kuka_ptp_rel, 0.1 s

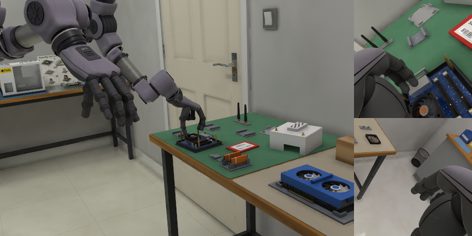R joints -14 8 119 5 -68 4, 400 -300 303, 0 0 -100, 100 0 0, 96, tips 15 -12 123, 26 105 124, 5 106 125, -16 106 122, -40 102 103. L joints -27 1 71 -56 -41 109, 199 354 61, 1 0 -100, -40 -91 -1, 56, tips 15 -11 124, 24 -83 125, 5 -82 125, -11 -40 66, -27 -37 59. Torso joints 763. Base. Camera 893 -809 475, -53 81 -26, 84 53 -7

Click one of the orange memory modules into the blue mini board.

L: PTP_REL {A1 -0.54, A2 -0.14, A3 1.56, A4 0.66, A5 -0.34, A6 -1.53}
L: GRIP(45.4)
L: SET_thumb({thumb_x 0.0, thumb_y -3.0, thumb_z 0.0})
L: SET_index({index_x -1.0, index_y 3.0, index_z 0.0})
L: SET_middle({middle_x 0.0, middle_y 4.0, middle_z 0.0})
